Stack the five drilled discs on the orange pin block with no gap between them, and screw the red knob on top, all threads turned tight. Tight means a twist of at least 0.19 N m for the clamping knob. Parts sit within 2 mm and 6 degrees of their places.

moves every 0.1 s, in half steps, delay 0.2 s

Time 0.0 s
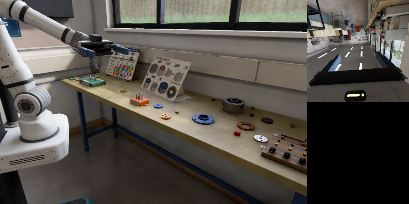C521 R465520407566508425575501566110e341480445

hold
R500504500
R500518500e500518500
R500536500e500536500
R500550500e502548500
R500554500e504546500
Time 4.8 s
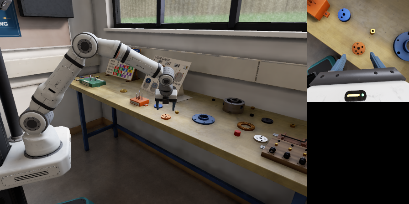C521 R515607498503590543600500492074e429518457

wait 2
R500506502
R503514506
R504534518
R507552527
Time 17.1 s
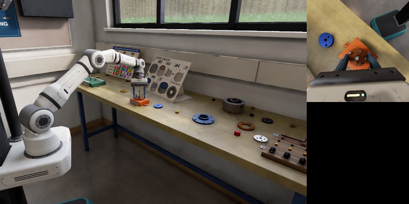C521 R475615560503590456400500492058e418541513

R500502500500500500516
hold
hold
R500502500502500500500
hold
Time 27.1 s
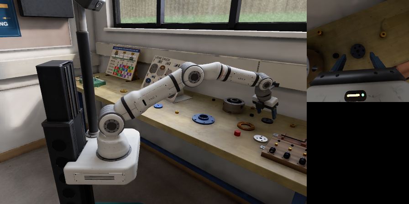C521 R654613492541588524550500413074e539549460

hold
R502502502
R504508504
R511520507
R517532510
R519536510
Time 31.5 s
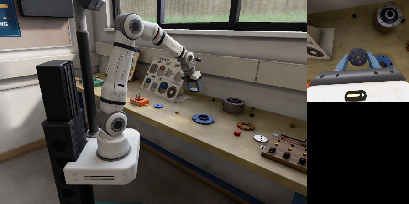C521 R558589532535588533569500427058e473500459

R367494555500490500500
R365494555500492500500
R365494555500492502500
R367494555500490502500
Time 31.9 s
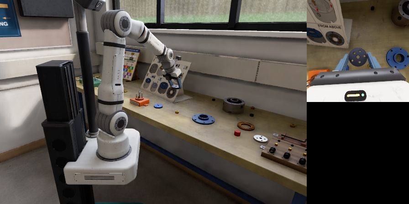C521 R531588542534587535573499432058e462497455

R367496555500490502500
R365498555502490502500
R369502552502492500500
R379506549500494500500
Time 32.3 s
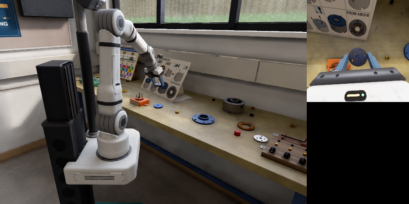C521 R504587552531588537577499436058e456497452

R398514543
R425520534500498502500
R454522521
R479514510
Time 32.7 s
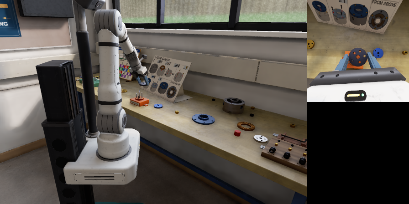C521 R481590561530588538579499439058e454497455

R492508505
hold
hold
hold
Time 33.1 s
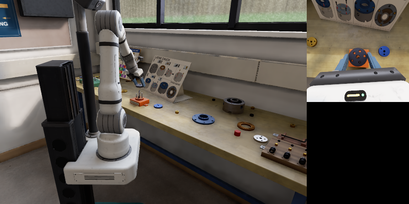C521 R476593563529588538580500440058e453497458

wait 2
R500502500
R498510498
R495522494
R493532493
R495534492
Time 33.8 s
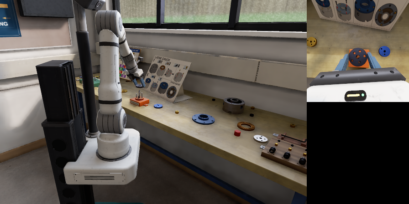C521 R476594563529588538580500440058e454497459

R495532494
R498530496
R500532500
R502532500
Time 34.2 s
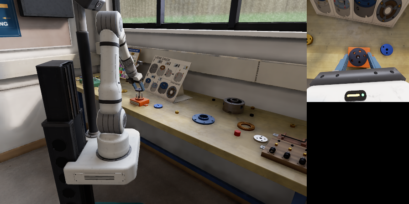C521 R475600561529588538580500440058e453498461

R500536500
R500534500
R500528500
R500520500
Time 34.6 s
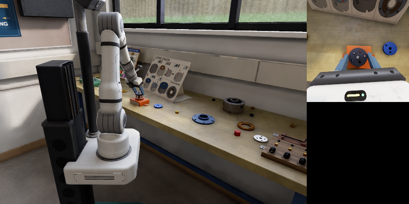C521 R475607561529588538580500440058e454499465

R500510500
R500502500
hold
hold
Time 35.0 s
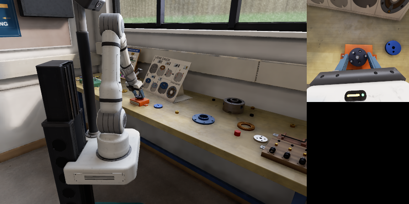C521 R475612561529588538580500440058e454499469

R500500500
R500502500
R500504500
hold
hold
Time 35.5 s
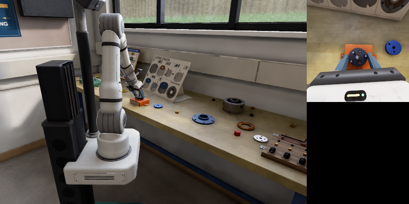C521 R475612561529588538580500440058e454500469

R500504500500500500516
hold
hold
hold
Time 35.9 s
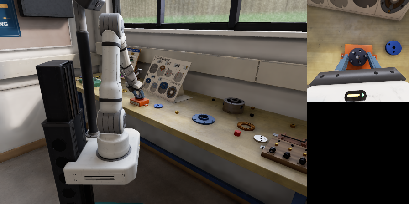C521 R475612561529587539580500440058e454500469

hold
hold
hold
R500496500
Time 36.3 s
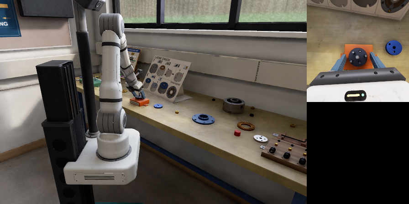C521 R475613561529587539580500440074e454500469

R498490498
R495474492
R491454487
R490430481
R495420472498498502500
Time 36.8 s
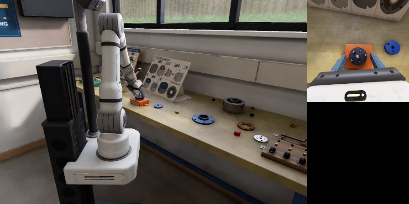C521 R475609560529587539580500440074e454499467

R521426455498496502500
R552440438498492500500
R579462427498488500500
R589478426496484502500
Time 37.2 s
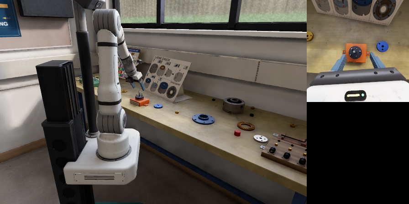C521 R476595554528588539581500441074e453497453

R593490430496482502500
R589494434498480500500
R587498434498480498500
R589500432496480498500
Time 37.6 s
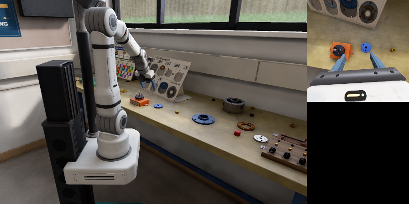C521 R494590539522589540587501451074e451496439

R593502432494480501500
R597502429496480500500
R603502427496480500500
R606502422496478500500
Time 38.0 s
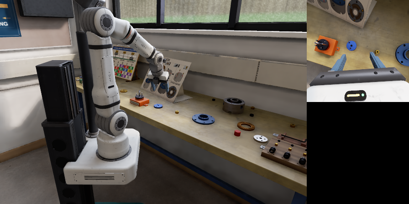C521 R512590526516590541593501463074e448496438

R610506420494478501500
R612506418494476499500
R614508415494476499500
R614508415494476499500
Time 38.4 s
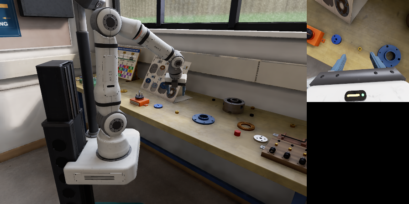C521 R533590511509591542597501478074e454496444

R614510415494476501500
R612510416494476501500
R612510416494478499500
R612512418494478499500
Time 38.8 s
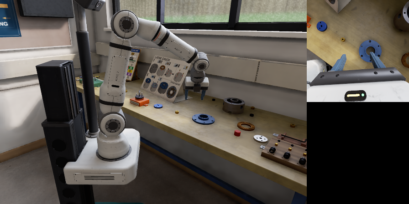C521 R556591494502592540600501494074e471498448

R612512418494478499500
R612516418494476499500
R610516418494476499500
R608518418496476498500
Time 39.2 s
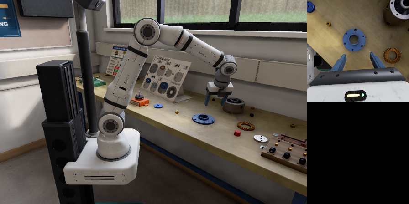C521 R578593478496593537599500510074e491504448

R610522418496478498500
R606524420496478498500
R601528425496480498500
R593534432496482498500
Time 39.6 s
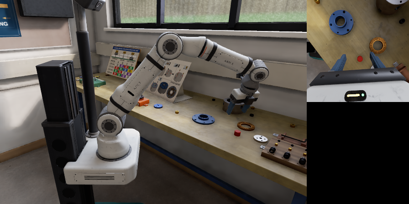C521 R600597461491594533596500527074e513517443

R584540439496486498500
R571544448498492498500
R550546462500496498500
R530546477
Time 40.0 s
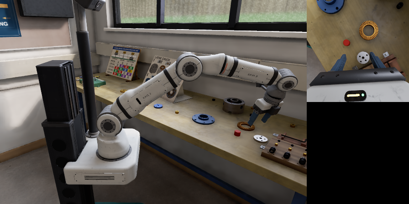C521 R619604448487595530592501538074e532536438

R515532490
R506516497
R502504500
hold
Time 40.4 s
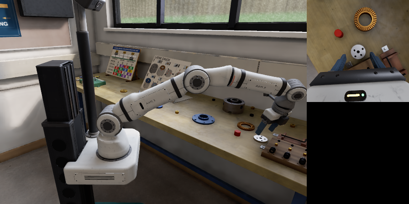C521 R625612444487595530592500539074e540548435

hold
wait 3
R498504502
R498510502
R495522509498498500500
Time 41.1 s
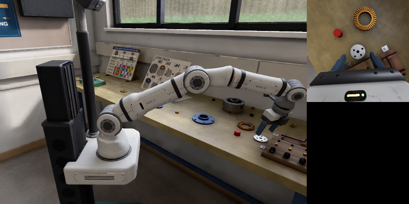C521 R625612444488595530592500539074e540548435

R495534511
R494540515
R495538511
R497526508
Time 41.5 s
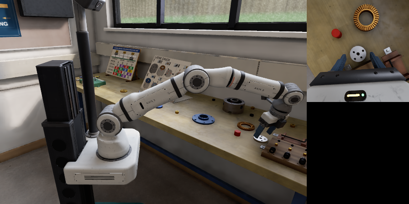C521 R624618446487595529592500540074e540548436

R498514504
R498506502
hold
hold
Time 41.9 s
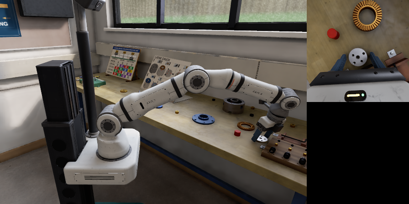C521 R623623447487595529592500540074e540548436

hold
R500498500500500500474
hold
hold
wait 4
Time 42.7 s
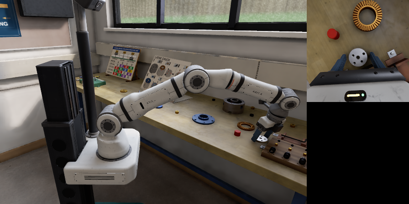C521 R623623447487595529592500540074e540548437

hold
hold
hold
R500498500
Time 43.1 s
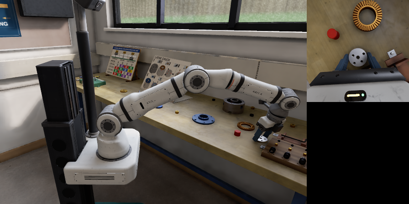C521 R623623447487595529592500540057e540548437

R500494500
R498482500
R498462500
R485444510500504500500
R465436528500506500500
R441436549500512500500
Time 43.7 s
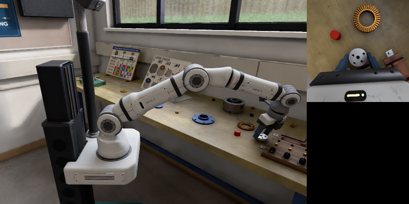C521 R623618447487595529592500540057e539547437

R424442562500520500500
R413452570500526500500
R404458577500530502500
R398464581500532502500
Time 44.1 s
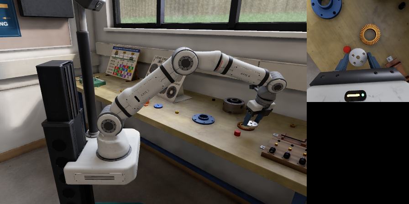C521 R611606457491595530596500529057e528531440

R396468584502534500500
R396472584502534500500
R394474584500534500500
R394478584500534502500
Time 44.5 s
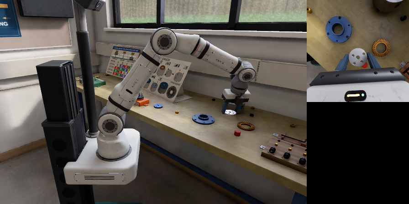C521 R590599473498595532600500507057e507513447

R395480586500534502500
R395484586500534502500
R395486586500534500500
R392486584502534500500
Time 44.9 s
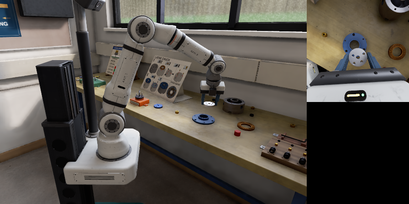C521 R569595490506595531598500482057e486502451

R394486584502534500500
R395488586500534502500
R395490586500534502500
R395492586502534502500
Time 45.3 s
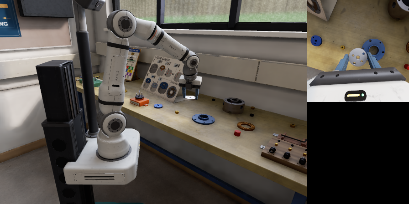C521 R547593507514595529591499459057e467498450

R394492584502534502500
R396492584500532502500
R398492583500532502500
R398492583500534500500
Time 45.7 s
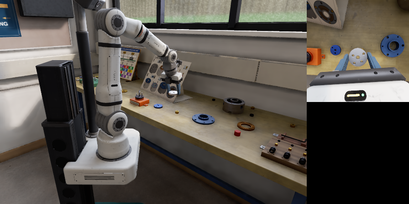C521 R526591524520595525579500439057e457496448

R397492586500534500500
R395492588500534502500
R393494586500534502500
R398496583500530502500
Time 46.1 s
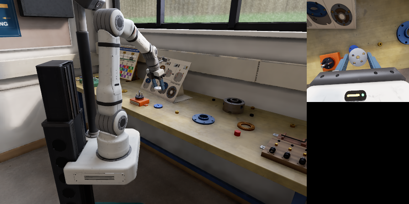C521 R505590540525595519563499422057e456496450

R404498579500522500500
R421500567500514500500
R439504551
R461506532502502502500
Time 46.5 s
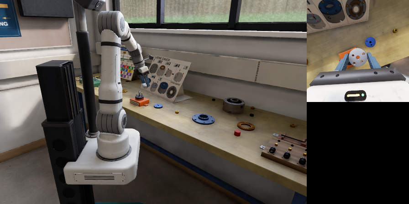C521 R485589556528595514548499412057e456498461

R480504518
R491502507
hold
R500500500
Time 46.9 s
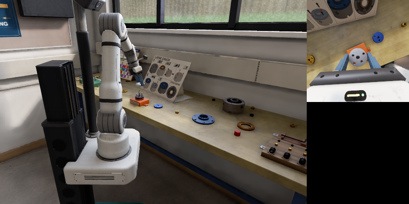C521 R477590562528595515546500411057e454499467

hold
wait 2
R500504500
R500510500
R496526496498500500500
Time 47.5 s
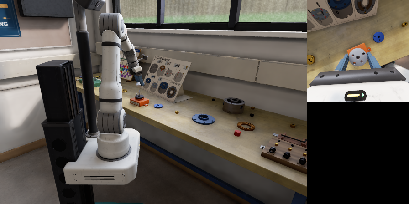C521 R477590562528595515546500411057e454499468

R493538495
R494544497
R496540498
R498532498
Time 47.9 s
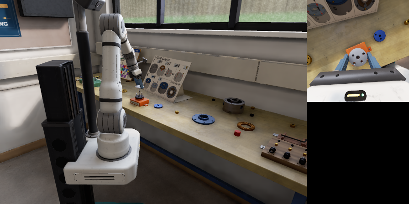C521 R476596561528595514546499411057e454500469

R500528498
R500528500
R500532500
R502534500
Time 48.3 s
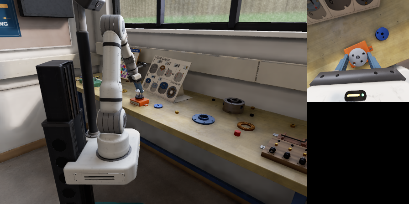C521 R476603561528595514546500411057e454501472

R500528500
R500520500
R500514500
hold
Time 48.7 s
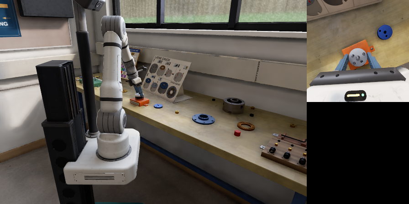C521 R476609561528595514546500411057e455502475

hold
R500502500498500500517
hold
hold
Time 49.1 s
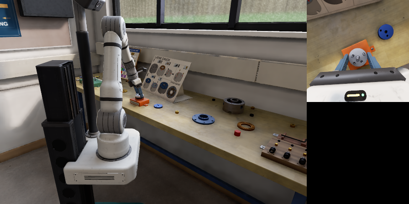C521 R476610561528595514546500411057e455502476

R500500500
hold
R500496500
R500488498
R496470496
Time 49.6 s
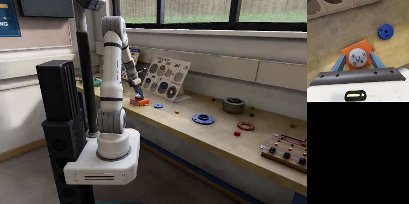C521 R476610561528595514546499411074e455502477

R490450497500498500500
R482426504502486500500
R477412514502470498500
R471428533502452498500
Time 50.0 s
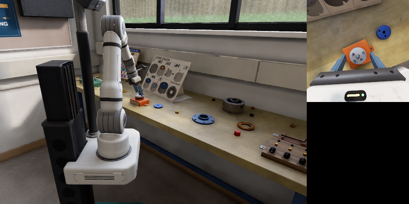C521 R475605561528595514546499411074e454501473

R468456554502440498500
R465482568504432498500
R466494572504430498500
R466500574504432498500
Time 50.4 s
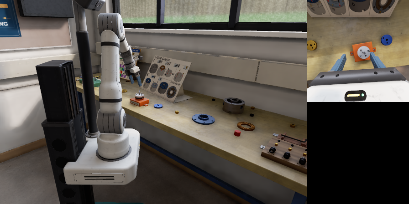C521 R469591567524594523570500429074e453499468

R468502576506432497500
R468504574506432499500
R467506572506432499500
R467508572506432499500
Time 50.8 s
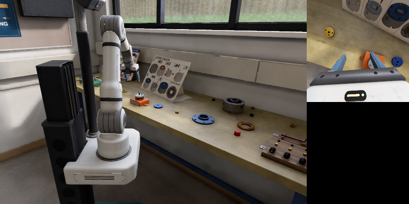C521 R462591582511593534595500469074e453501475

R466510572506432499500
R467512570504432502500
R467516570504432502500
R469520568504432504500
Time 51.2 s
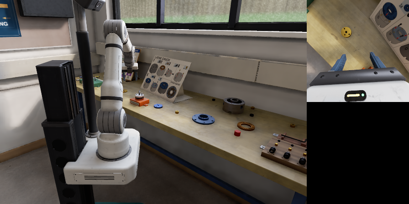C521 R455592596494592539599500516074e455506486

R469524566506432503500
R471530564504432504500
R472536559504434504500
R475544551504438504500
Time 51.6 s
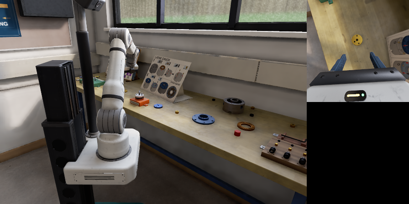C521 R449596610475591534581501559074e457515501

R480552542504444504500
R487556530502458502500
R492554519500472502500
R495536507
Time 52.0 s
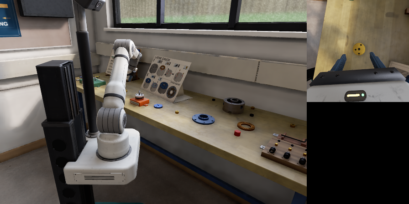C521 R444604620461589521548500587074e459530518

R498520502502496500500
R500506500502500500500
hold
R500500500
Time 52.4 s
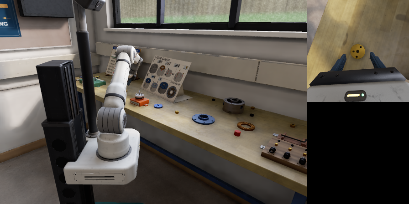C521 R443613623458589516537500593074e460537523

hold
hold
R498502500
R496508500
R488522503
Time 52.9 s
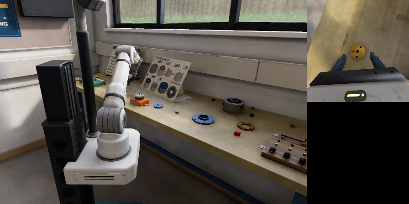C521 R443613623457589517537500593074e460537523

R483534506
R481538508
R485534506
R488524503
